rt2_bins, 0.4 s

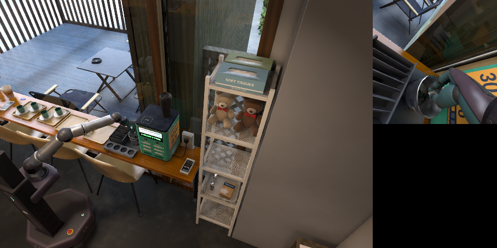R 616 -478 106, -12 -24 -96, 97 -23 -7, 0, tips 15 38 124, 24 50 126, 6 51 126, -10 43 56, -22 42 51. Base. Camera -502 -1362 1474, 68 26 -68, 36 -93 0

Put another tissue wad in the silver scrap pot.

0 128 129 130 128 128 128 139 127 109 130 129 147 128 128 147 129 128 127 132 128 127 131 128 128 128
